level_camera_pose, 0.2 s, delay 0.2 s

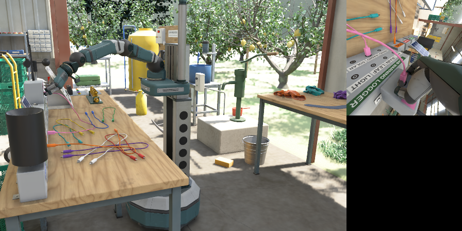R -588 263 1374, -82 53 -22, 35 16 -92, 5, tips 23 33 107, 18 60 108, 7 45 63. Base. Camera 482, 0 25 97, 100 -1 0
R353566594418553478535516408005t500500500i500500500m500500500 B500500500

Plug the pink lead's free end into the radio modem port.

R353566594418553478535516408006t500498500i500502500 B500500499
